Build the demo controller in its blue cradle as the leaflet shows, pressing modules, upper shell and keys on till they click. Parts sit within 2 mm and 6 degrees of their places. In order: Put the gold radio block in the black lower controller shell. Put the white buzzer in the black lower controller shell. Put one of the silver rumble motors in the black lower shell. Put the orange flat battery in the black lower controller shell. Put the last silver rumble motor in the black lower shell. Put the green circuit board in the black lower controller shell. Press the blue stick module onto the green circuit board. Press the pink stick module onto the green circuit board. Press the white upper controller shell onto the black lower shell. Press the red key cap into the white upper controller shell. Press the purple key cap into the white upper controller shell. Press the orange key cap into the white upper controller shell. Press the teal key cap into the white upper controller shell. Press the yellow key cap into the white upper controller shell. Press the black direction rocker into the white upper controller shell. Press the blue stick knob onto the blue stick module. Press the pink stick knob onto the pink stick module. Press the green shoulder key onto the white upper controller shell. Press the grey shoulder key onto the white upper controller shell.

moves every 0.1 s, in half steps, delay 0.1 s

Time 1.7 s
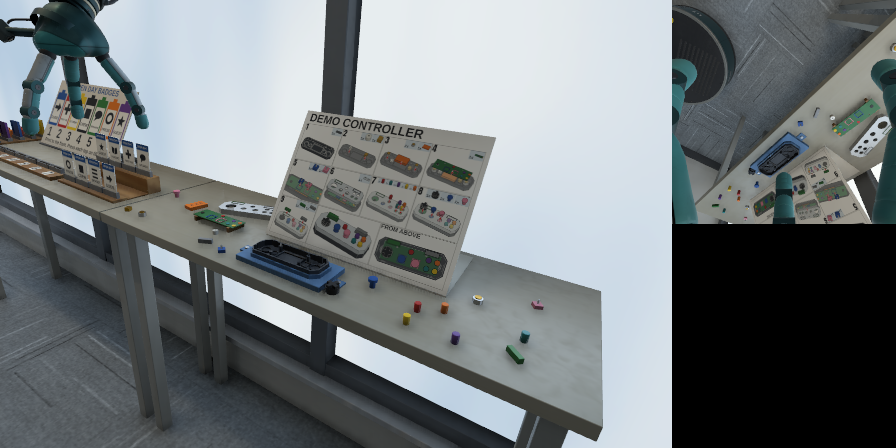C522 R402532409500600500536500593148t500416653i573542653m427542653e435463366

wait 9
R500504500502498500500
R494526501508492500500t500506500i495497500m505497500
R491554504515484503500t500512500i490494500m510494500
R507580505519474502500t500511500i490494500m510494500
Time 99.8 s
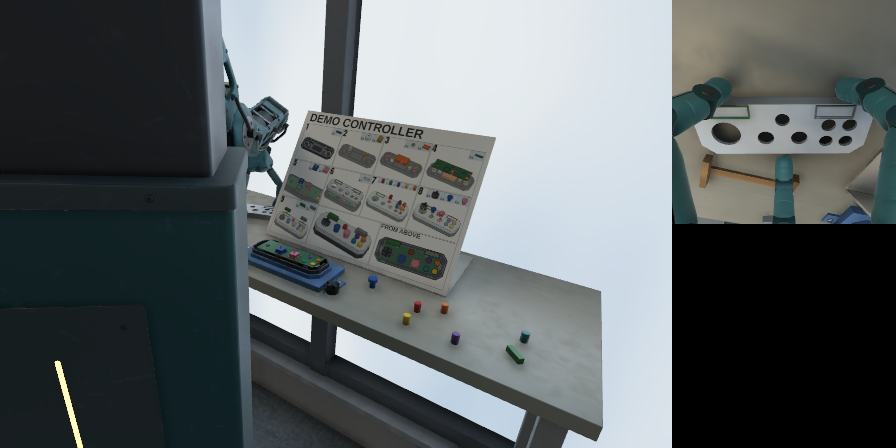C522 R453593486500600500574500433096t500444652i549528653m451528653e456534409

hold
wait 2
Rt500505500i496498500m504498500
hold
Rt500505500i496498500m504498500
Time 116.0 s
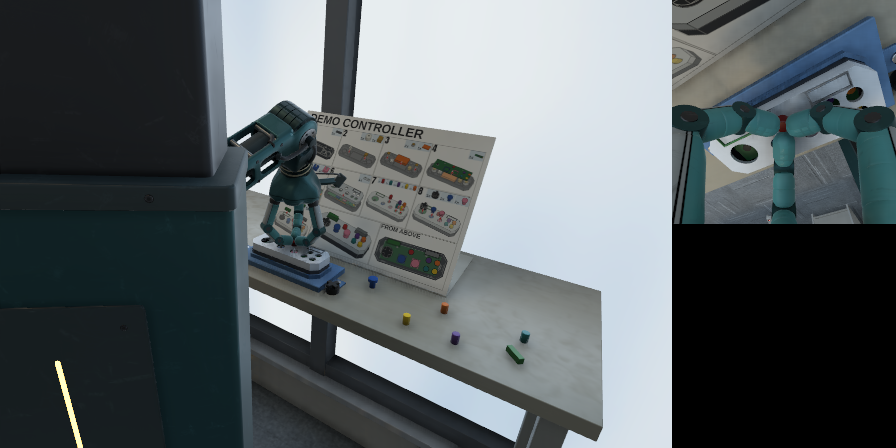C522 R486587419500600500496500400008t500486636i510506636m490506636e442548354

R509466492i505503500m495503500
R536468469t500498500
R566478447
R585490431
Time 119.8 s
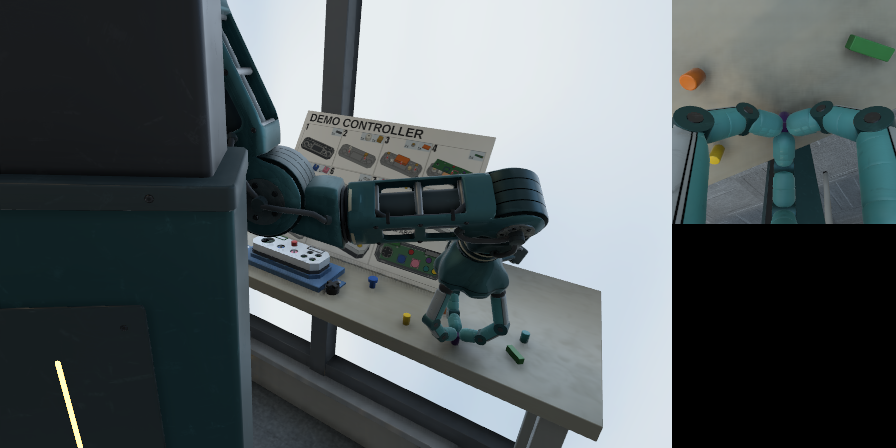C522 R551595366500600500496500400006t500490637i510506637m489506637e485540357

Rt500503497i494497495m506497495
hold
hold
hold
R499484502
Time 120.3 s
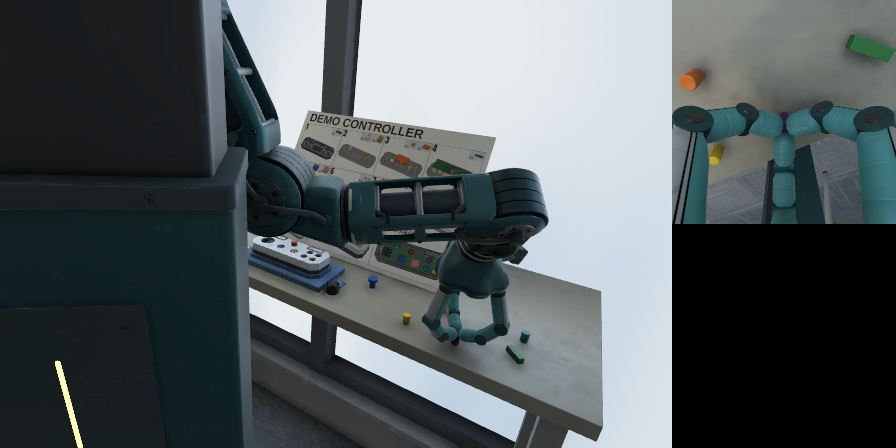C522 R551595366500600500496500400006t500489636i510506637m489506637e485540357

R494466505
R472454523500498500500
R448456543500496500500
R426464559500494500500
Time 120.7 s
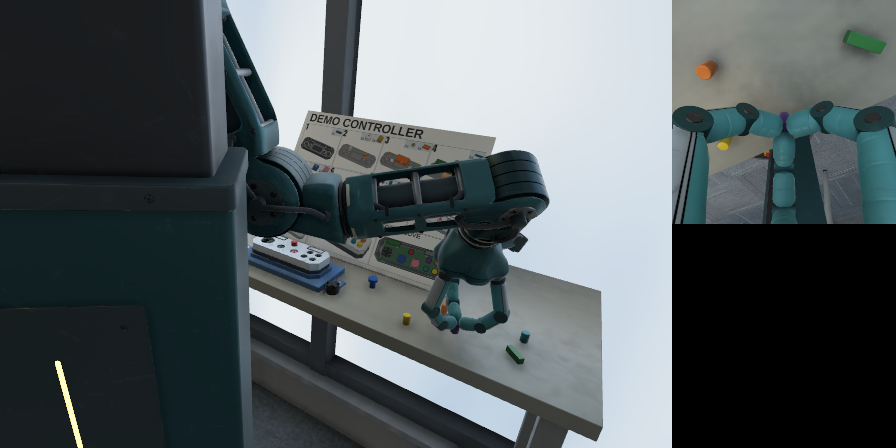C522 R549590367500600500497500400006t500489636i510506637m489506637e483541358

R417476567501494502500
R417484569501494502500
R417488569
R417488569500496500500
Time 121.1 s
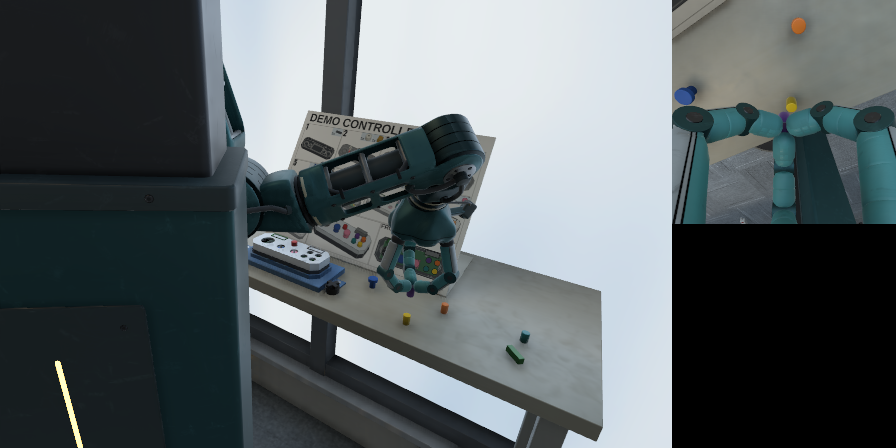C522 R533584381500600500501500400006t500489636i510506637m489506637e470546362

R417488569500496500500
R414486570501494502500
R415488569501494502500
R417488569
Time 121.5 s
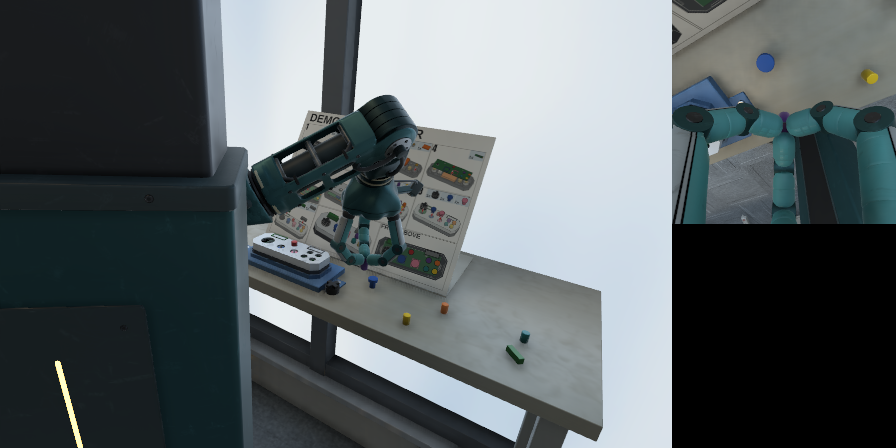C522 R515581395500600500504499400006t500489636i510506637m489506637e456548364

R419490568502496501500
R428498560502494501500
R437508550
R462516530502496501500
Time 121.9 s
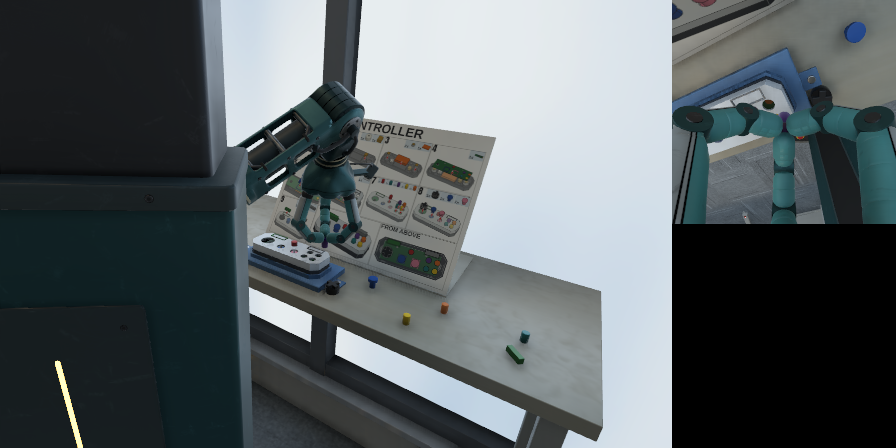C522 R499579408500600499508499400006t500489636i510506637m489506637e448548361

R483522514
R497516503
hold
hold
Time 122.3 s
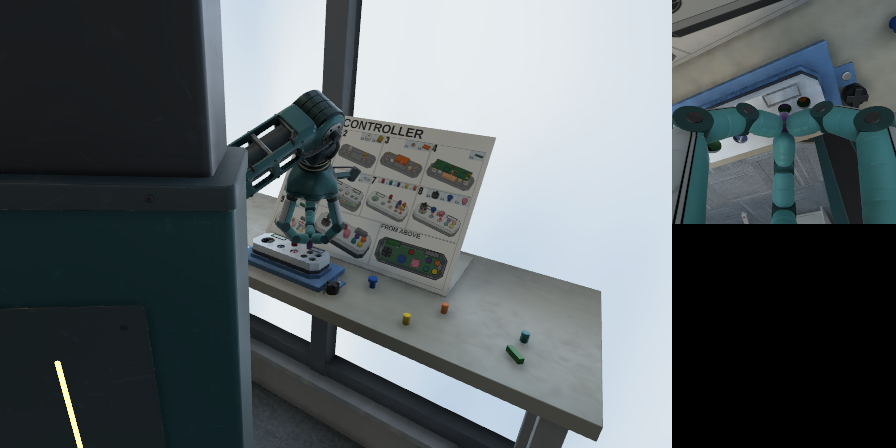C522 R493583413500600500509500400006t500489636i510506637m489506637e445548359

R502502501
R502504501
R502506501
R502508501
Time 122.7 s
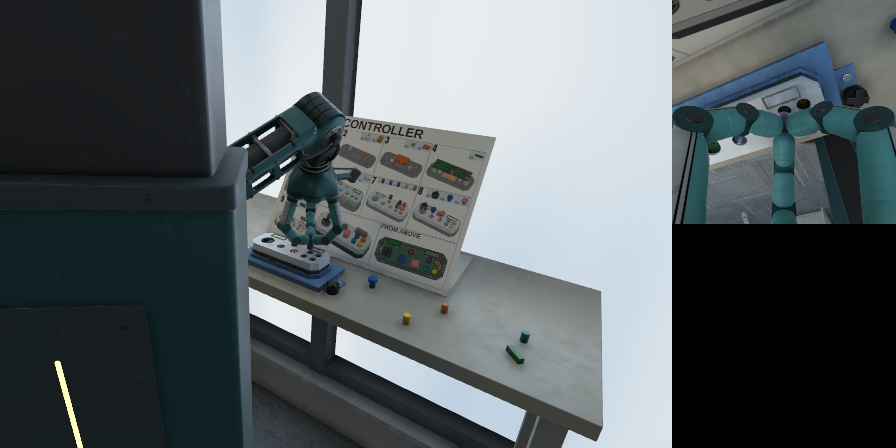C522 R494583413500600500509500400006t500489636i510506637m489506637e445548359

R500510500
R500510500
R500508500
hold
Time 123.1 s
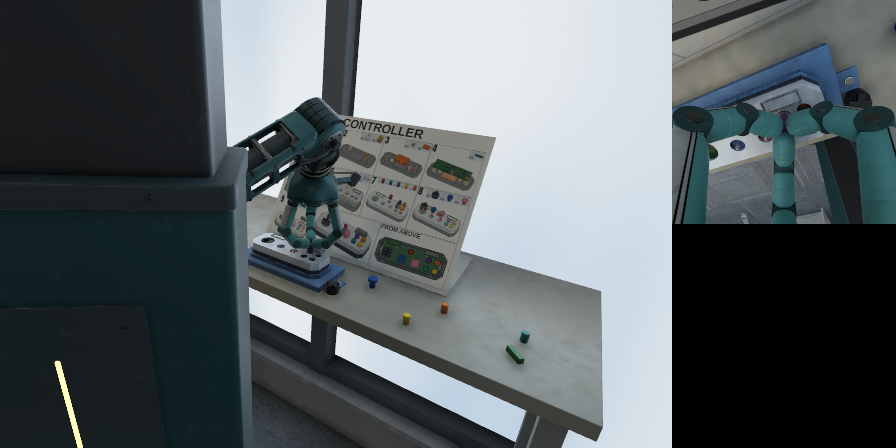C522 R494585413500600500509500400006t500489636i510506637m489506637e444548359

R500502500
hold
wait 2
R500504500t500506496i491495493m508495494
R500508500t500508494i488493490m512493491
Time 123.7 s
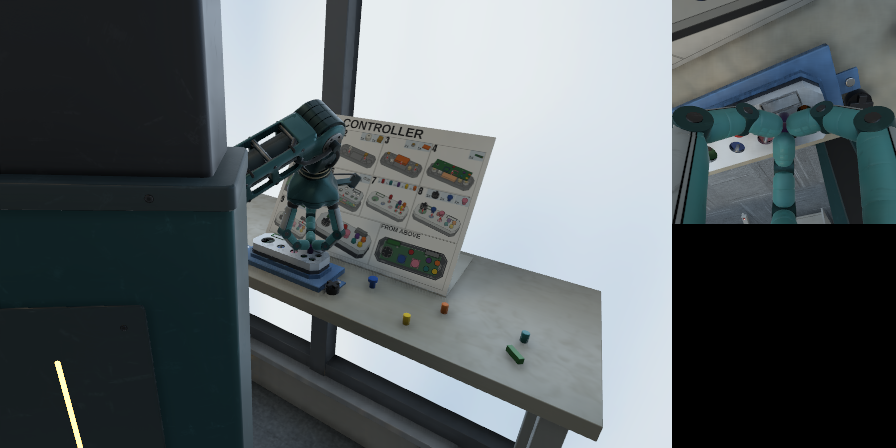C522 R494586413500600500509500400006t500489636i510506637m489506637e444548358

R500510500m512493490
R500508500
R500508500
R499510498
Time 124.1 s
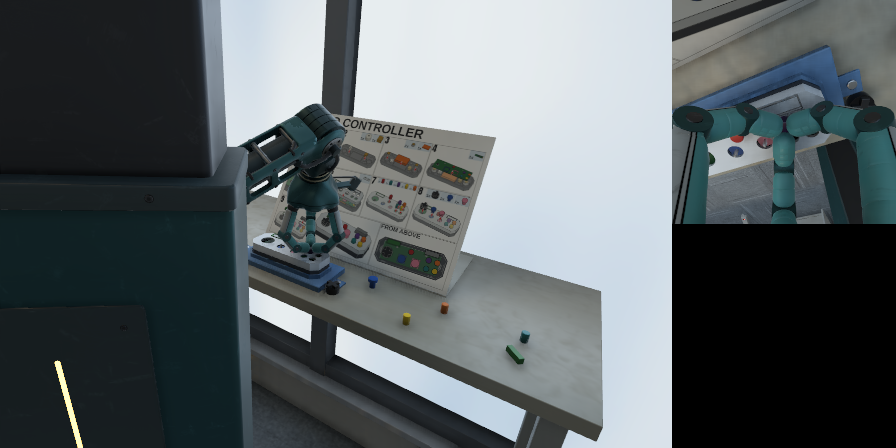C522 R494587413500600500509500400006t500490636i510506637m489506637e444548358

R499510498
R498512499
hold
hold
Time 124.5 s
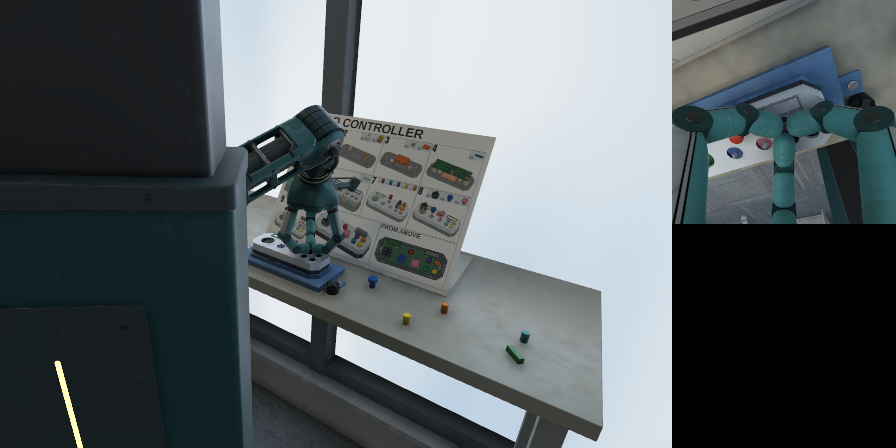C522 R494588413500600501509501400006t500489636i510506636m489506636e444548358

R500504500t500506496i491495493m509495494
R500498500t500502499i497498498m503498498
R500494500t500499500i501500500m499500500
R500490500t500498500i501501500m499501500
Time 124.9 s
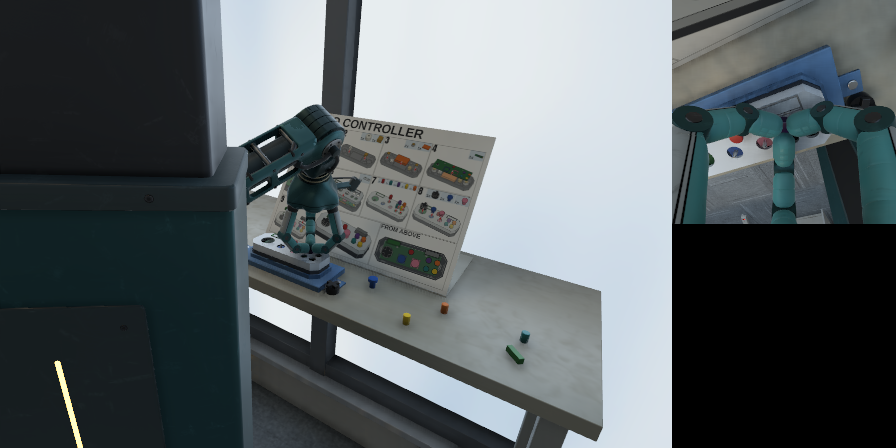C522 R494587413500600500509500400006t500489636i510506637m489506637e444548358

R501480498t500497500i502501500m498501500
R507470496t500495500i504503500m496503500
R536468484500498500500t500495500i504503500
R565474469500494500500
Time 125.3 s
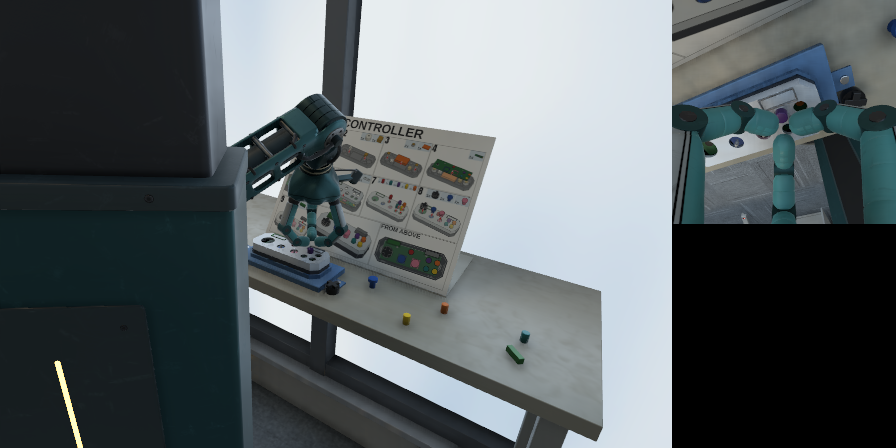C522 R495583412500600500509500400014t500485636i513507636m487508636e445548359

R587488459499494502500
R593498455498494501500
R596504451498494499500
R596506451498494499500
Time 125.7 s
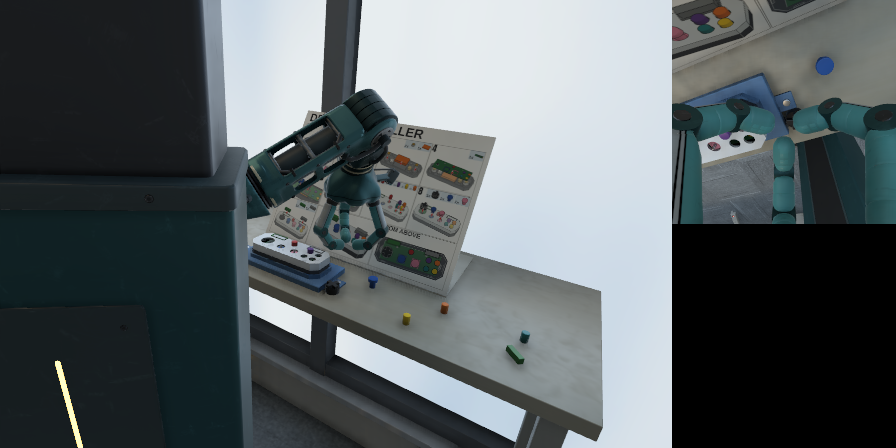C522 R513581404499600500514500401018t500483636i515509637m485509636e456548365

R595504453500494500500
R595504453
R595506453499494498500
R595508455499494498500
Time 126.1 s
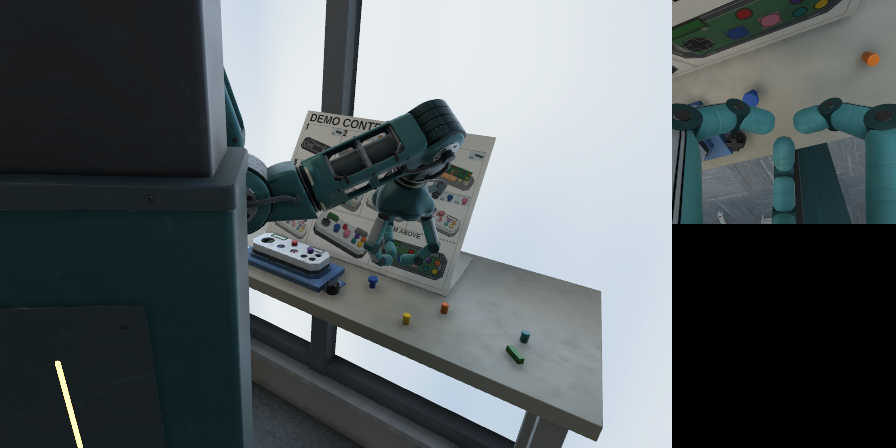C522 R533582394499600501517501401018t500483636i515509637m485509636e472545366

R587516459498494499500
R576526462500496500500
R549534475501496498500
R525532487
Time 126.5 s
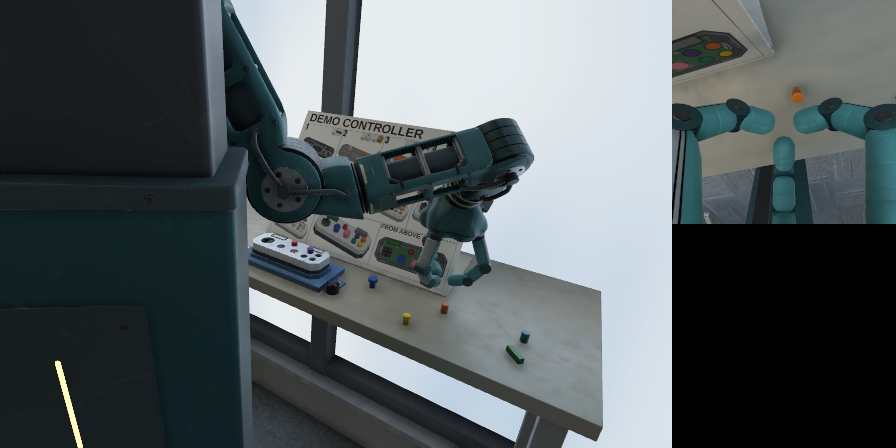C522 R550586386499600501521501402018t500483636i515509637m485509636e488539365

R507522496
hold
hold
hold
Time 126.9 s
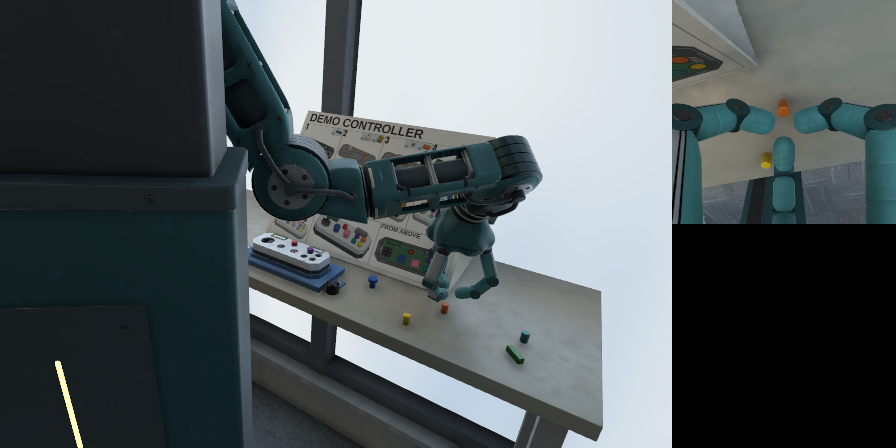C522 R552590385500600500522500402018t500483636i515509637m485509636e490538364

R500514500
R500528500
R500530500
R500522500
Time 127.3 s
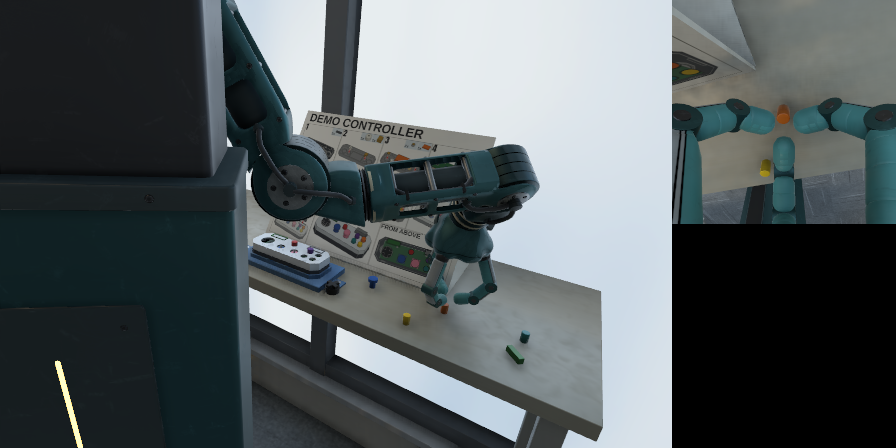C522 R552593385500600500522500402018t500483636i515509637m485509636e490538364

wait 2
R500500500
hold
Rt500503500i497498500m502499500
Rt500505500i495497500m504498500
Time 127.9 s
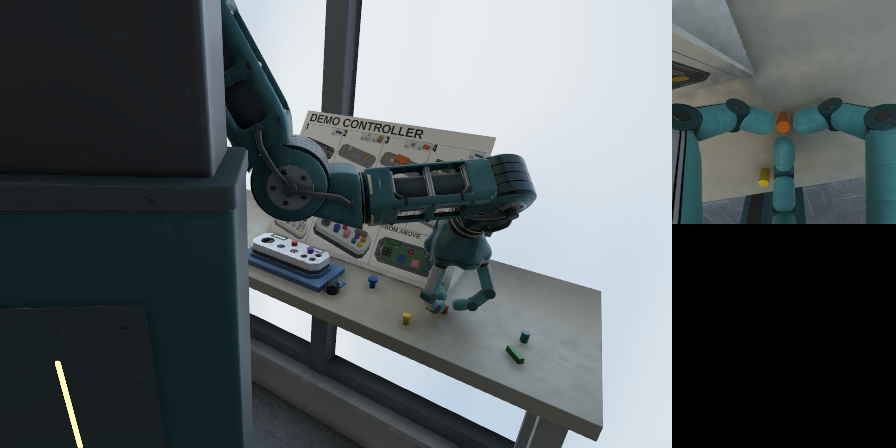C522 R552595385500600500522500402018t500483636i515509637m485509636e490538364

Rm504498500
Rt500504500i495497500m504497500
Rt500504501i495497500m504497500
Rt500504501i495497500m504497500
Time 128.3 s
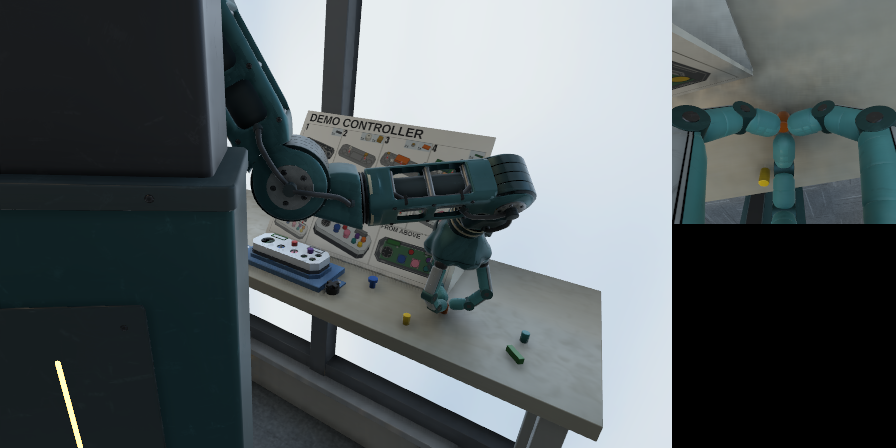C522 R552595385500600500522500402008t500488636i510506637m489506637e490538364

Rt500500499i498499498m502499498
Rt500502496i495497495m504497495
Rt500503496i494497494m506497494
hold
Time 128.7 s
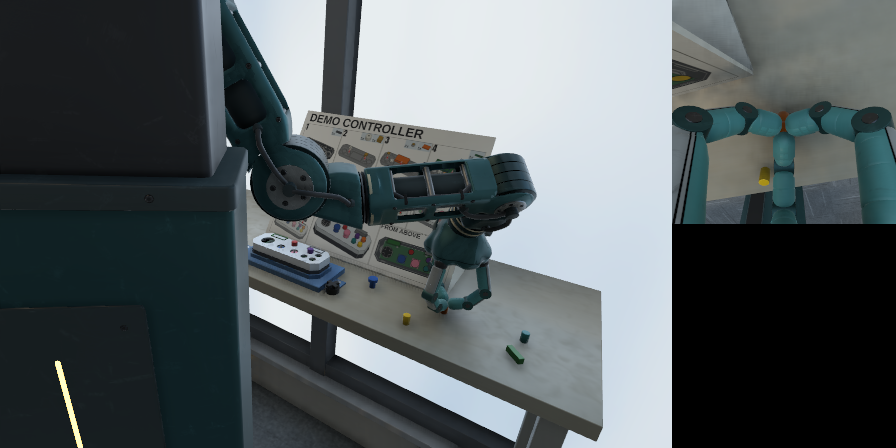C522 R552595385500600500522500402006t500489636i509505637m489506637e490538364

Rm506497496
hold
hold
R500484500
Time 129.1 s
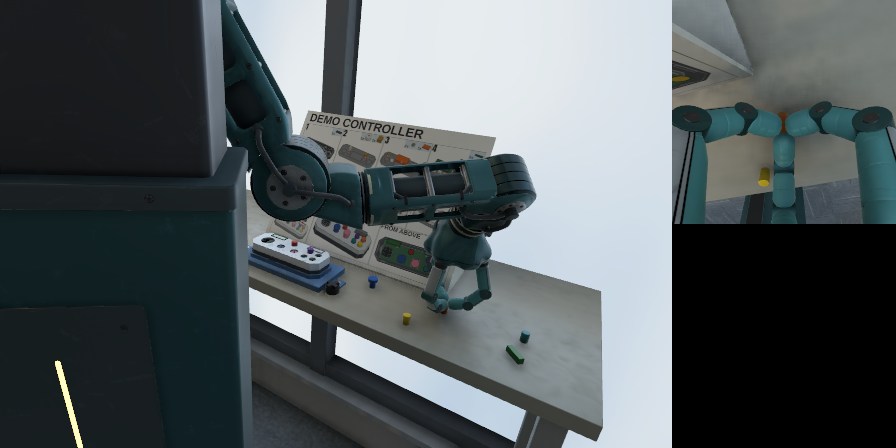C522 R552595385500600500522500402006t500489636i509505637m489506637e490538364

R495468503
R473454515500502500500
R444452527500504500500
R420462537500506500500
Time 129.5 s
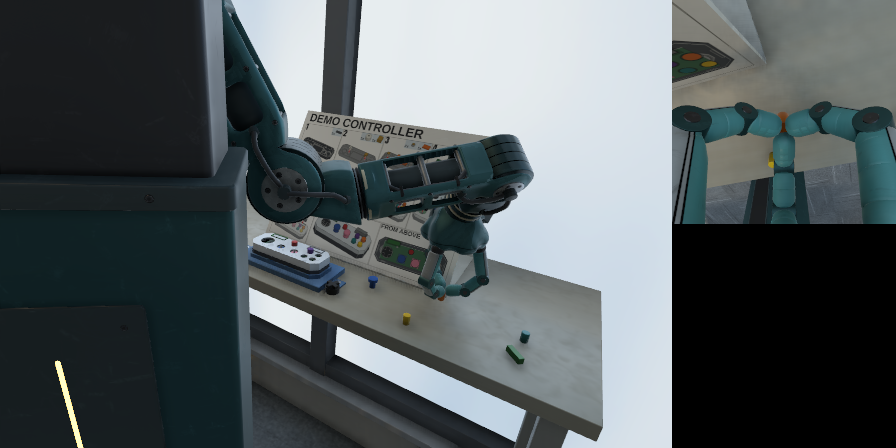C522 R548589387500600500521500402006t500489636i509505637m489506637e488539364

R408474542499506502500
R403482544499506502500
R403484546499506502500
R405486547499506502500
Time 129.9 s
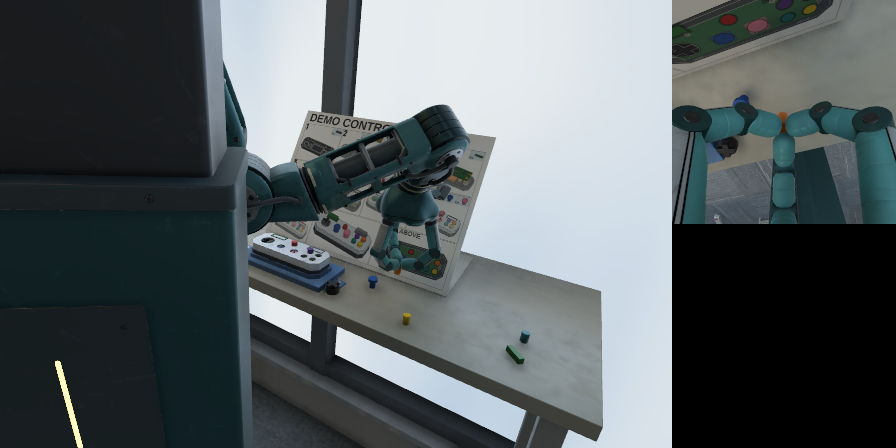C522 R530583395500600500517500401006t500489636i509505637m489506637e473545366

R405486545500506500500
R403486544502506501500
R406488543502506501500
R418496538501506502500
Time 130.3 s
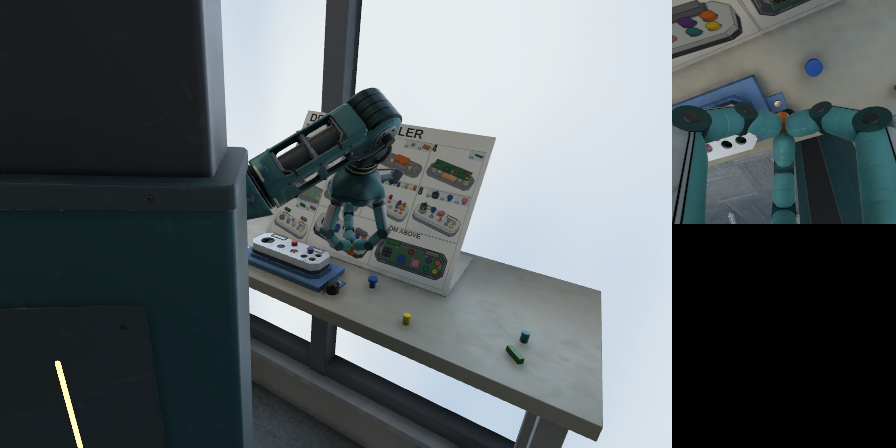C522 R510580404500600500513500401006t500488636i509505637m489506637e457548365

R435506531501506502500
R461516520
R483520508500502500500
R496516501
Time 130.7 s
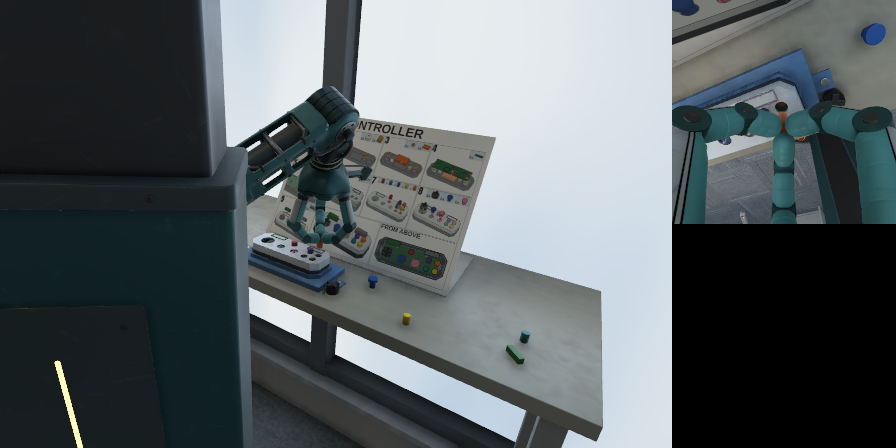C522 R498581410500600500509500400006t500488636i509505637m489506637e447548361

hold
hold
hold
R502504501
R504510501
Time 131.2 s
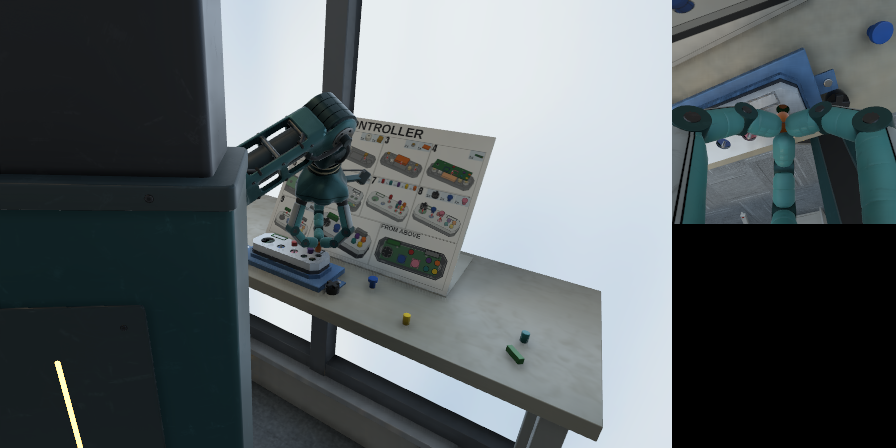C522 R498583410500600500509500400006t500488636i509505637m489506637e446548360

R502512501
R500510500
R500508500
R500506500
